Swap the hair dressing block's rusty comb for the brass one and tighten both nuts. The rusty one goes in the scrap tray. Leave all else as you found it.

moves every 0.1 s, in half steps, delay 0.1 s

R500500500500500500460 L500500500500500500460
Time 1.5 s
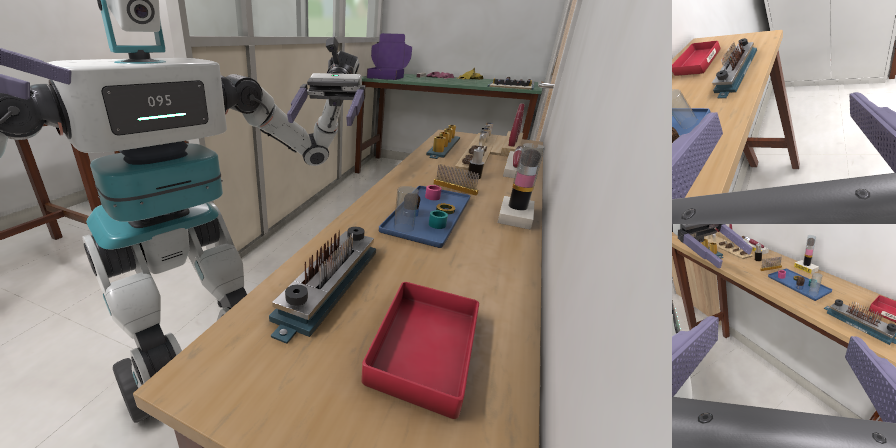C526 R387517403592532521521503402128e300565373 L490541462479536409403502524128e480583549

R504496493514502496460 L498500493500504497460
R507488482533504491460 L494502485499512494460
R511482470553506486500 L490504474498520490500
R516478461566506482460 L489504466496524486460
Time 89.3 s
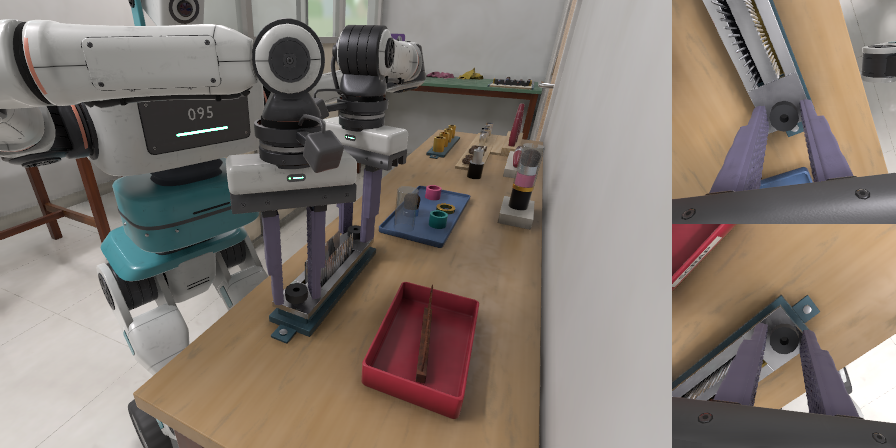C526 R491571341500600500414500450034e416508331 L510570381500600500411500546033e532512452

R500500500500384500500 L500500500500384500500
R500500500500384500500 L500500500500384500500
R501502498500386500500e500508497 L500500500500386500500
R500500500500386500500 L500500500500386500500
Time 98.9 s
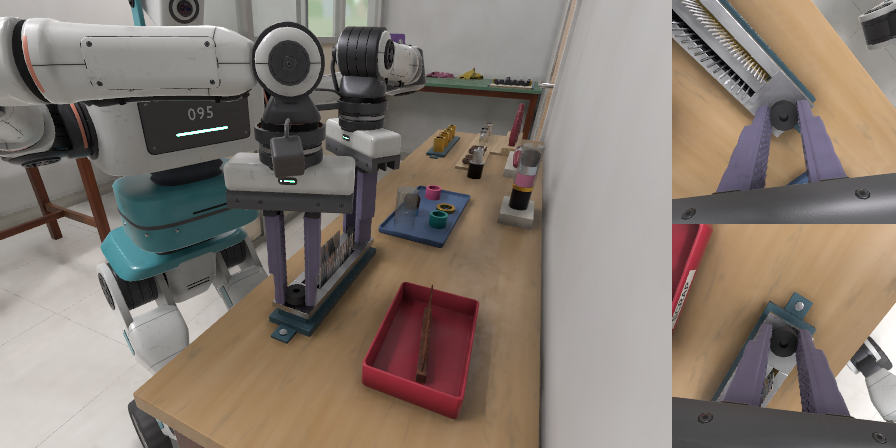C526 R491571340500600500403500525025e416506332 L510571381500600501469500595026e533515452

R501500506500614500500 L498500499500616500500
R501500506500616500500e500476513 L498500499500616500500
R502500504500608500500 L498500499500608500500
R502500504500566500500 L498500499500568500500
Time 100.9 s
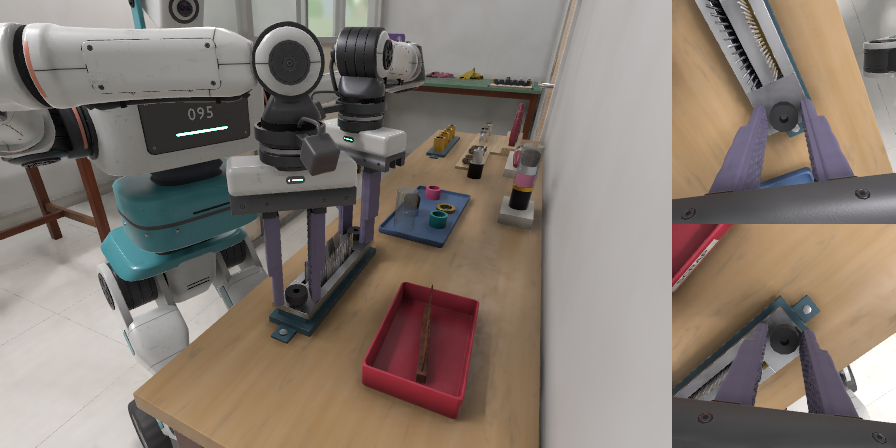C526 R491571341500600500411500453033e416509331 L510571381500600500413500550033e532512452

R500500500500388500500 L500500500499388502500
R500500500500388500500 L500500500500388500500e495480503
R500500500500388500500 L500498500500388500500
R500500500500388500500 L500500500500388500500
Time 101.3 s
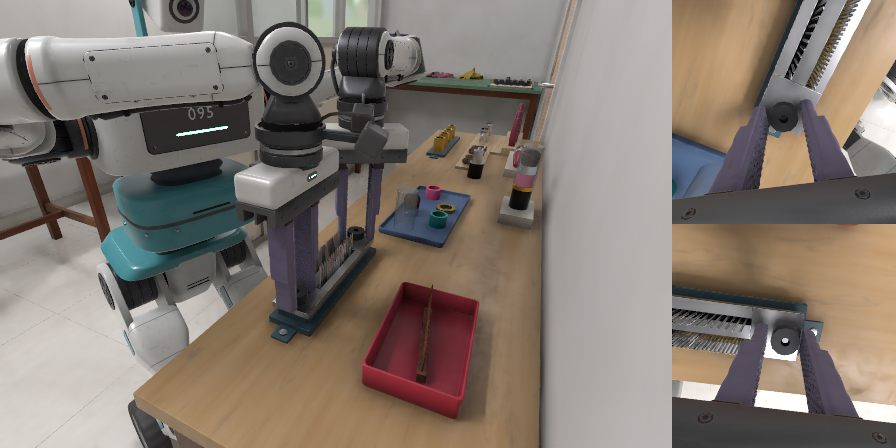C526 R491571341500600500476500403033e417512330 L510571381500600500405500468033e532509453

R499502502500388500500e501506498 L500500500500388500500
R500500500500388500500 L500500500500388500500
R500498500500388500500 L500498500500388500500e492478504
R500500500500388500500 L500500500500388500500
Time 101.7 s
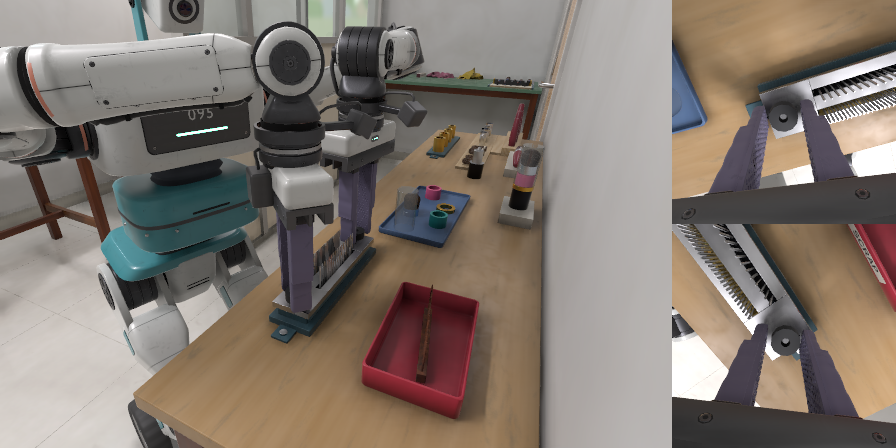C526 R490571341500600500548500412033e417513330 L510571381500600500452500412033e531506453

R500502500500388500500 L500500500500388500500
R500502500500388500500 L500500500500388500500
R500500500500388500500 L500500500500388500500
R500500500500388500500 L500500500500388500500e487474503
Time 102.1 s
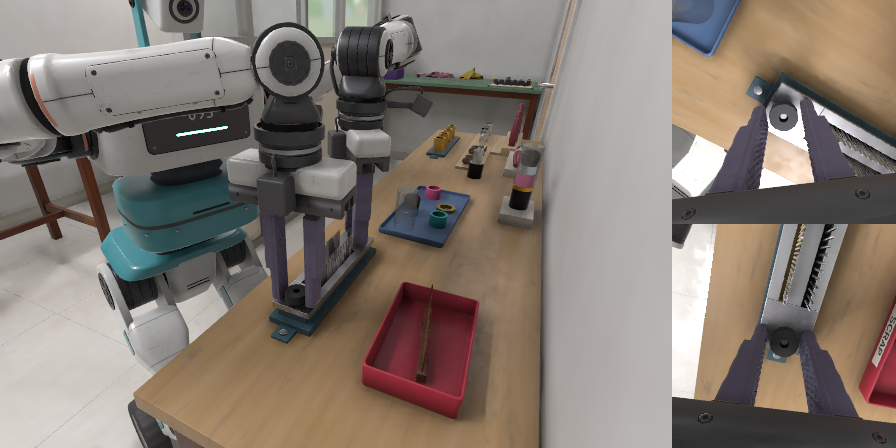C526 R491571341500600500599500488033e417516329 L510571381500600500544500410033e528501454

R500500500500396500500 L500500500500396500500
R500500500500436500500 L500500500500436500500
R500500500500478500500 L500500500500478500500
hold
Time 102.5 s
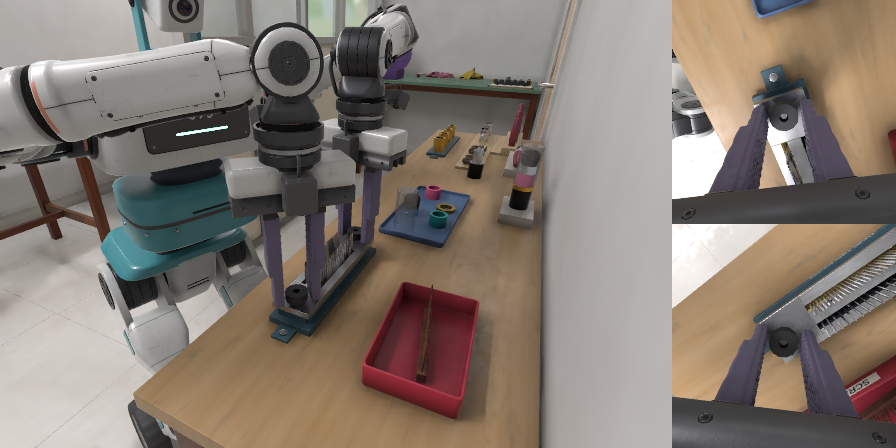C526 R491571341500600500593500537033e417517329 L510571381500600500581500442033e527497454

hold
R500500500500508500467 L500500500500510500467
R500500500500524500500 L500500500500524500500
R500500500500560500500 L500500500500560500500
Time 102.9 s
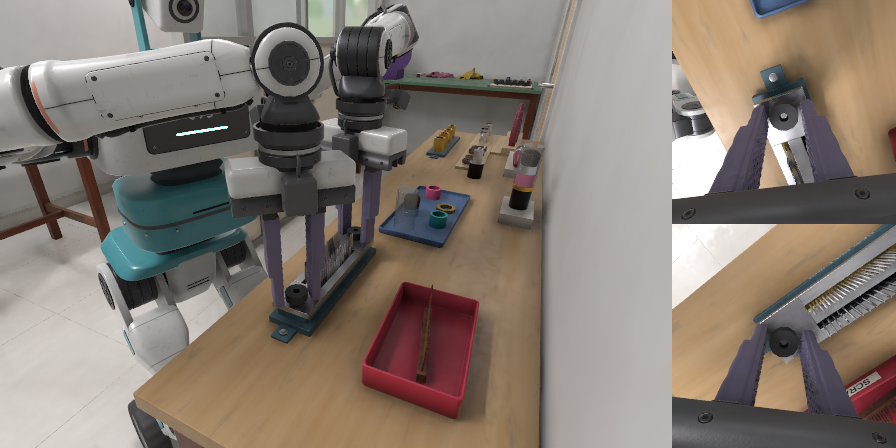C526 R490571341500600500595500533033e417517329 L510571381500600500578500438033e527497454

R500500500500594500500 L500500500500596500500
R500500500500608500500e497486503 L500500500500610500500
R500500500500610500500 L500500500500614500500
R500500500500612500500 L500500500500614500500e507518498
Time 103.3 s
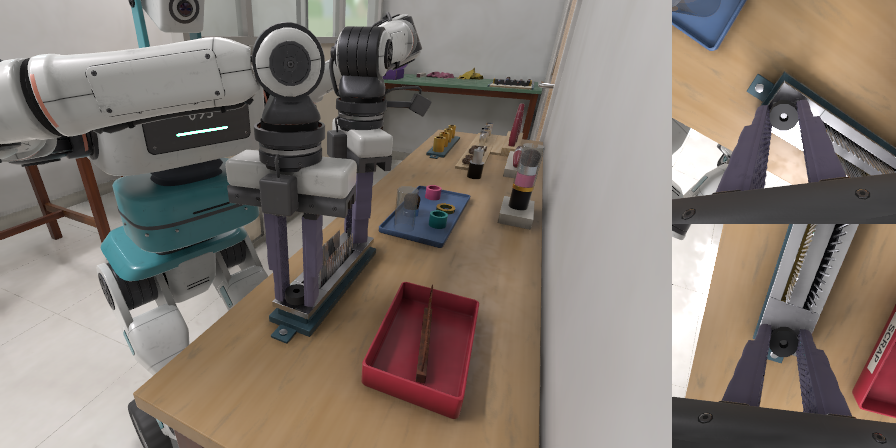C526 R491571341500600500594500465026e417516329 L510571381500600500520500402026e529501454

R498500499500612500500 L500500500500614500500
R497500500500612500500 L501500498500614500500
R497500500500612500500 L501500498500614500500
R497500500500612500500 L501500498500614500500
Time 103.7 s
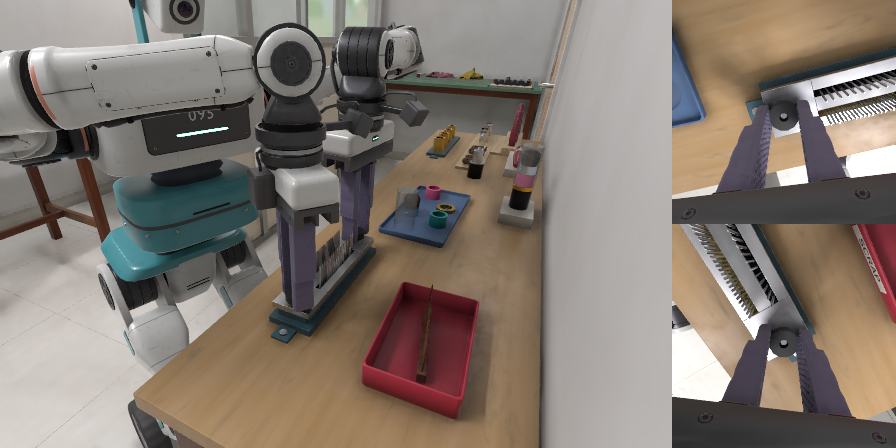C526 R491571341500600500536500407026e417514330 L510571381500600500438500421026e531506454

R497500503500612500500e496480505 L501500498500614500500
R497498503500612500500 L501500498500614500500
R497498503500612500500 L500500497500614500500e503510497
R497498503502612501500 L500500497498614499500
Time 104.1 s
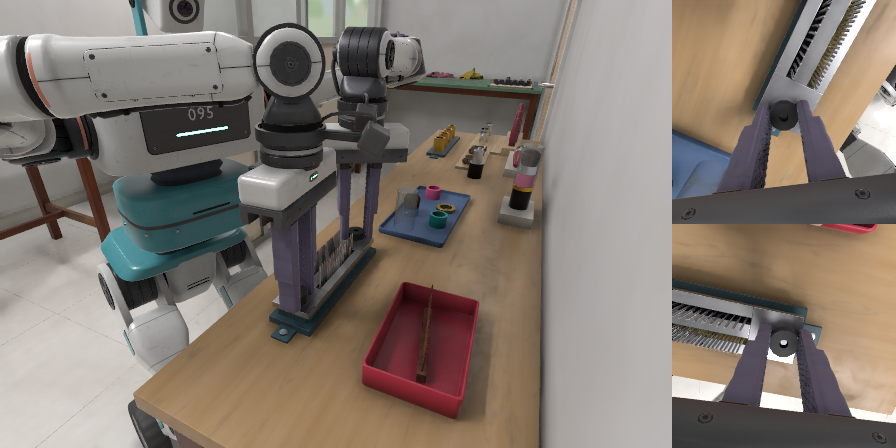C526 R491571340500600499445500417026e416510331 L510571381500600500400500506026e532511452

R497498503501612498500 L500500500498616499500
R497498503501612498500 L500500503500616500500
R499500504501612498500 L502500501500616500500
R499498504502614501500 L502500501500616500500
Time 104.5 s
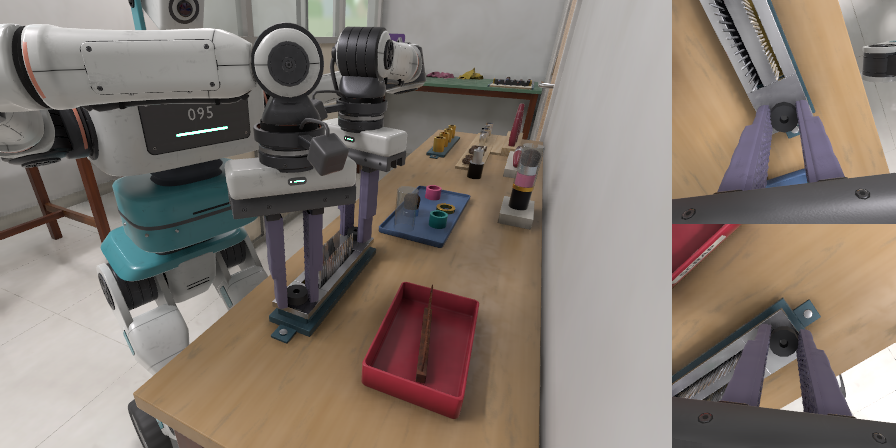C526 R491571341501600500401500484027e416507331 L510571381500600500439500579025e533514452

R500498500502614501500 L500500500501610498500
R500500500500614500500 L498500499501572498500
R498500499500606500500 L498500499500530500500
R498500499500568500500
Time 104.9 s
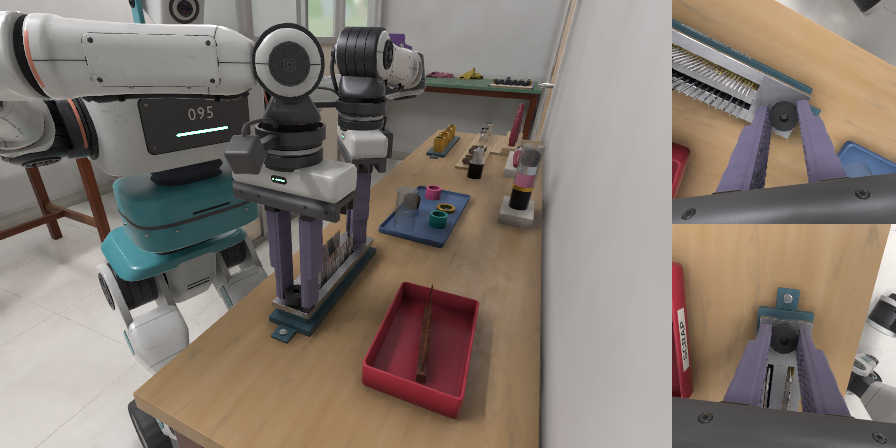C526 R491571341500600500421500561027e416505333 L510571381500600500486500599027e533516451

R497500500500528500500
hold
hold
R497500500500550503500e501486508 L500500500500546500500e500498500
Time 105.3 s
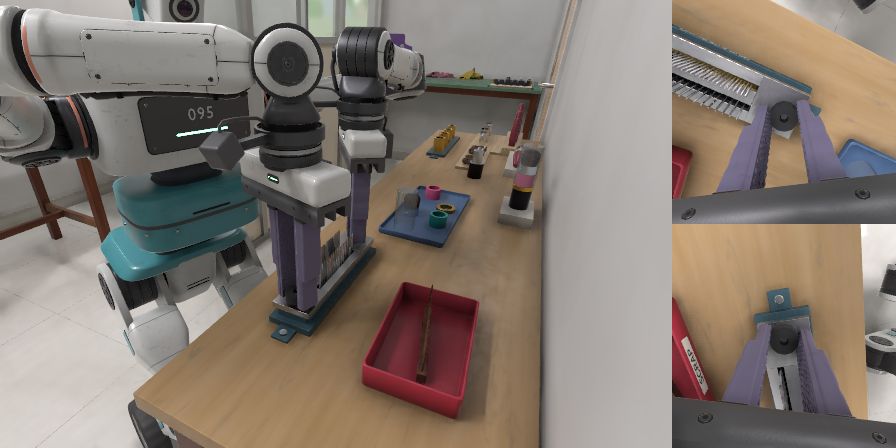C526 R491571341501600500428501569027e416504333 L510571381500600500487500599026e533516451

R497500500502588501500 L500500500500586500500
R499500502500566500500 L500500500498564499500
L498500499500526500500
hold
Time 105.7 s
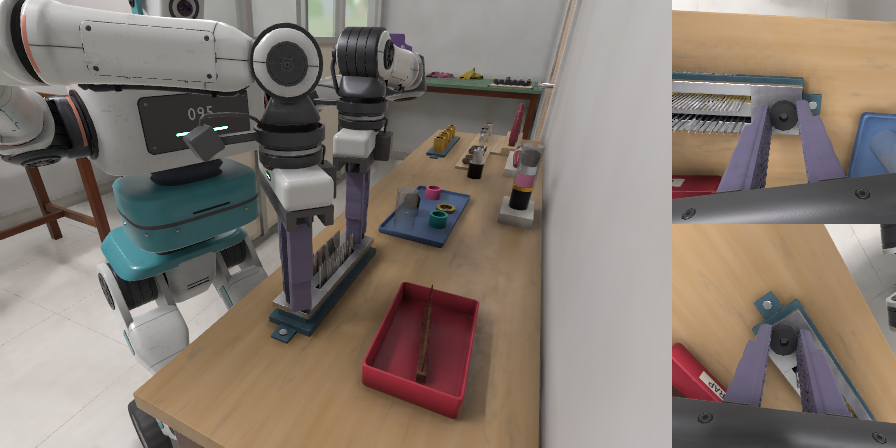C526 R491571341500600500463500593025e416501334 L510571381500600500526500597026e534517451

hold
R499500502500500500517 L498500499500504500516
hold
hold
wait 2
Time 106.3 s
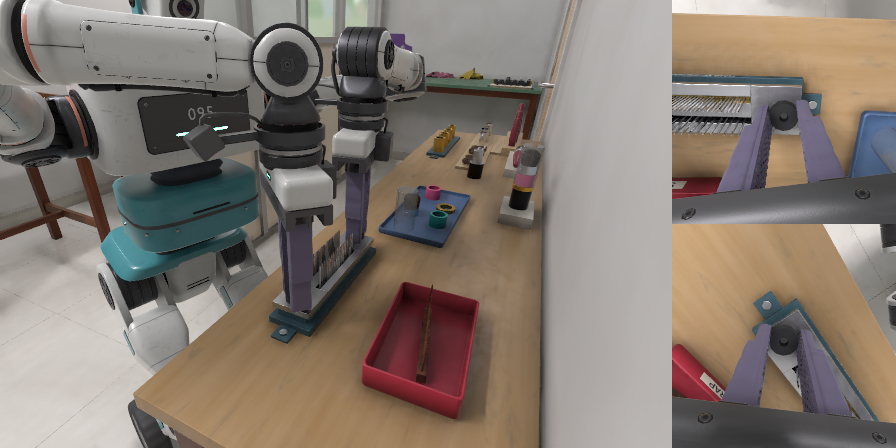C526 R491571341500600500463500593037e416501334 L510571381500600500527500596026e534517451

hold
hold
hold
R500496500 L500496500
R500474500 L500476500
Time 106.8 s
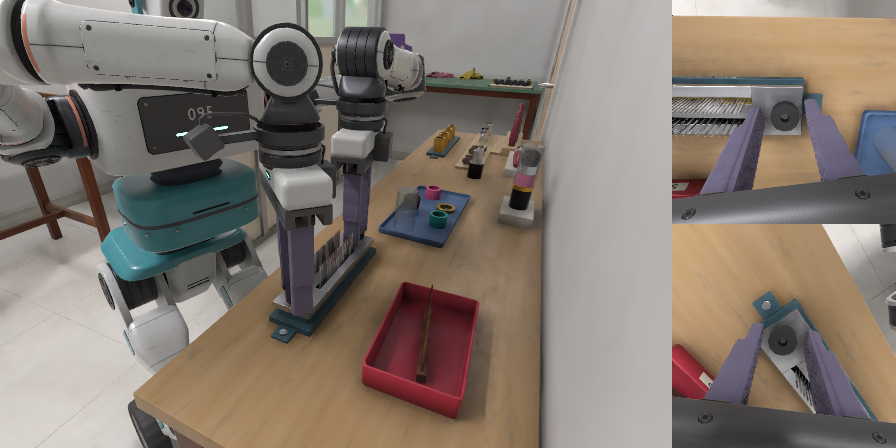C526 R491571341500600500463500593042e416501334 L510571381500600500528500596042e533517451

R500452500 L500454500498500499500
R503442500497490495500 L500442500492492501500
R504442498490482490500 L500440497485482503500
R501442496486476486500 L500442497482476503500
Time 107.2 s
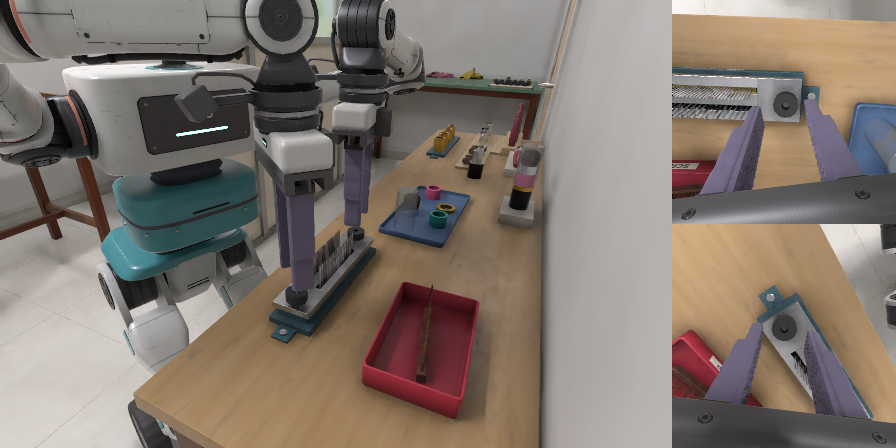C526 R491560340504600497457505590042e413497336 L510559381499600494522506597042e533512453

R497446495485474483500 L496446502479474504500
R486452486485472480500 L493452515476470504500
R472456480484468479500 L492458529473468504500
R457462473482466478500 L488464547472466506500
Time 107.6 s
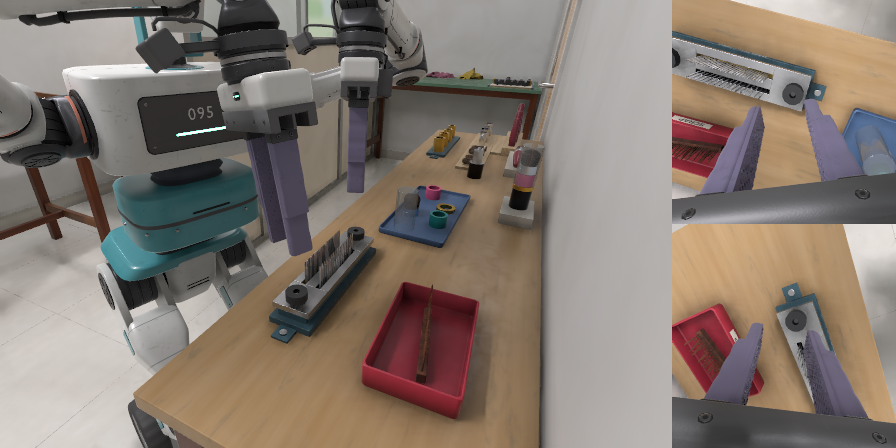C526 R489550338518598489443520580042e405493334 L509550383500598479503521598042e535510460

R444468467481464479500 L485468560472464506500e512496600
R438470468481462479500 L485470565471464504500
R440472469482464478500 L485470565472464506500
R447476473484470482500 L487476557475468505500
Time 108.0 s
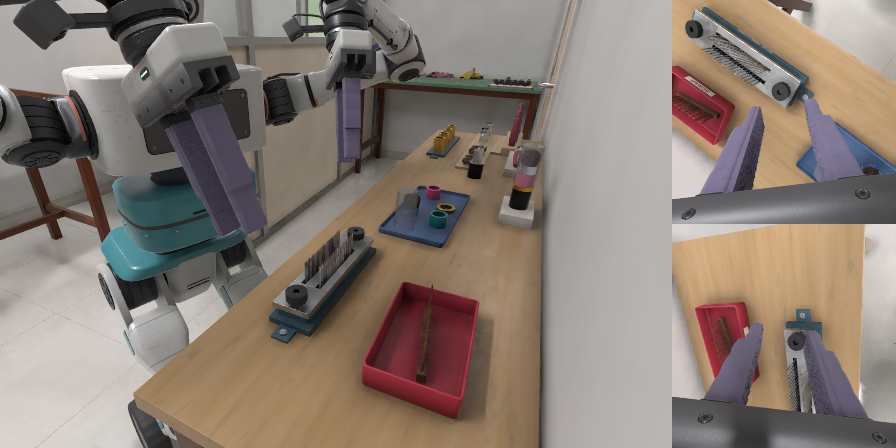C526 R475542331541589482428544554042e376497327 L505542397507589455473545585042e537510487

R459480477487476487500 L490482544482476503500
R479490488494486492500 L495490525490488502500
hold
L503500500502500501500
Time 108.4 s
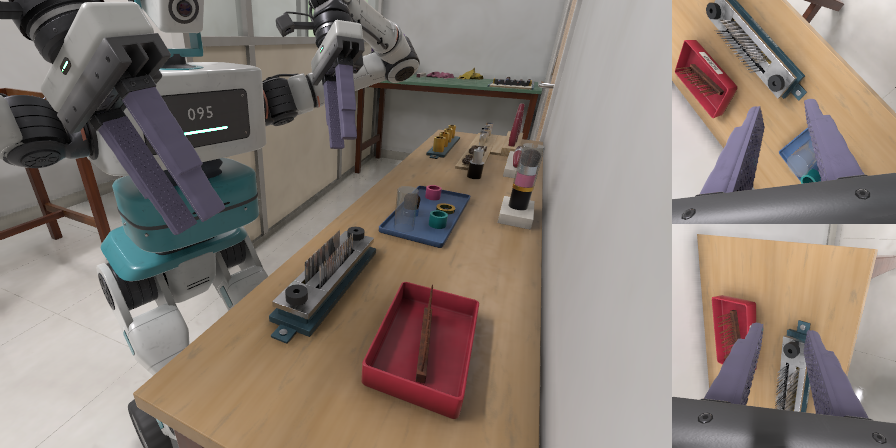C526 R470539328550585482426552542042e365502325 L504539404511585448463552577042e536511495

hold
R498500499
hold
R500500500
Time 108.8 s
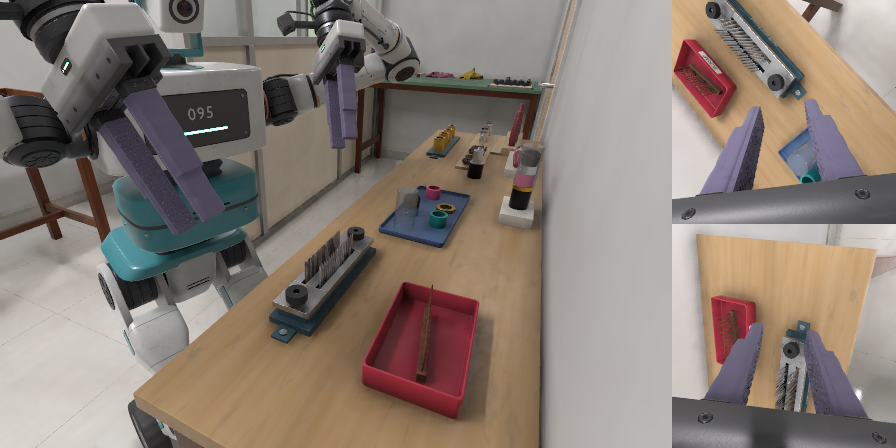C526 R470539328549585482426552543042e365502325 L504539403511585449463551577042e536511495

hold
hold
hold
hold
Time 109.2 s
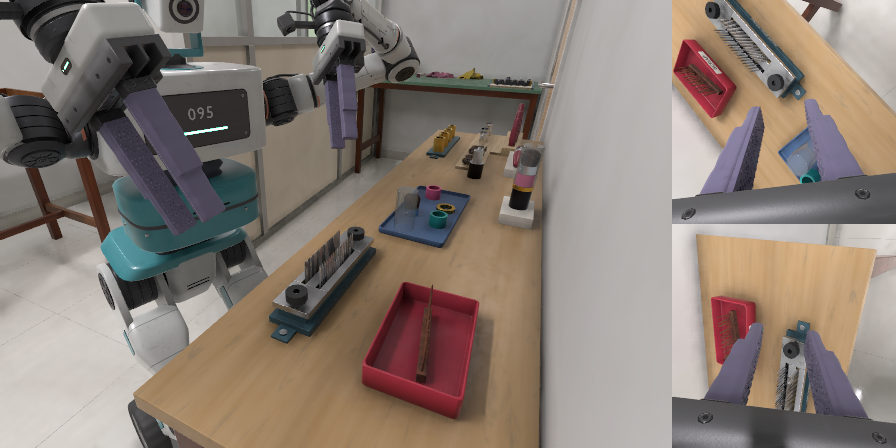C526 R470539328549585482426552543042e365502325 L504539403511585449463551577042e536511495

hold
hold
hold
hold
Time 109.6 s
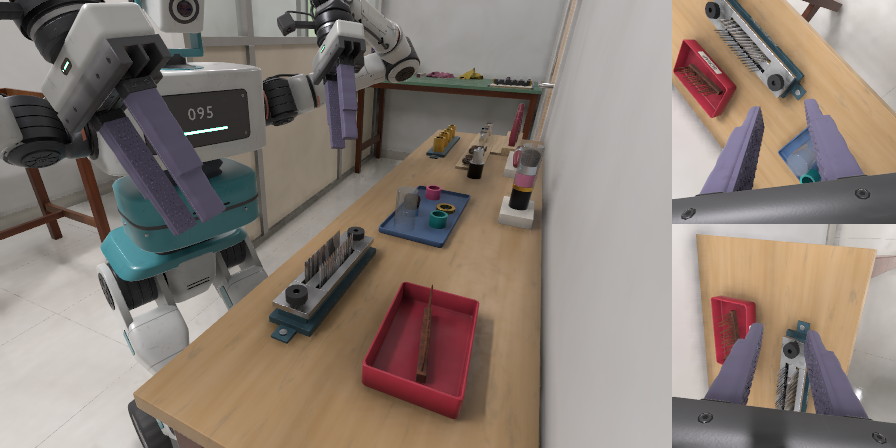C526 R470539328549585482426552543042e365502325 L504539403511585449463551577042e536511495

done
